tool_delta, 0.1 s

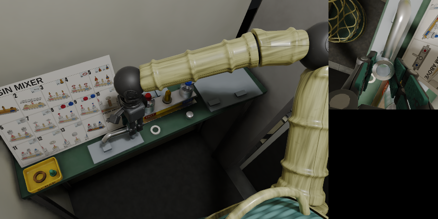R -50 728 402, 0 100 0, -55 0 83, 36. Base. Camera 832, 7 84 54, 100 -8 0

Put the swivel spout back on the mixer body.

R484505457500500469489 B500500500
